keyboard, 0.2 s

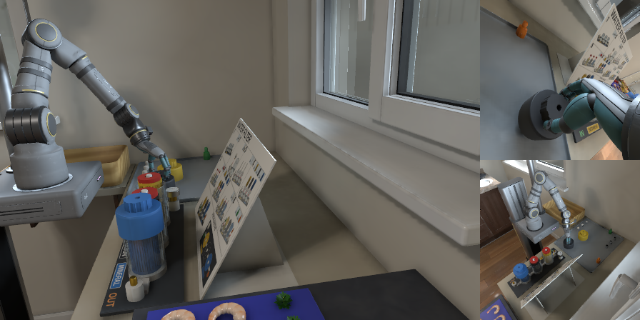R -280 371 1092, 0 100 0, 82 0 -57, 46, tips 13 10 105, 17 69 105, 3 69 105. Base. Camera 449, -2 29 96, 100 5 0

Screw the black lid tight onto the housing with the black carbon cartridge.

> d6 r25 s5 q7 x15
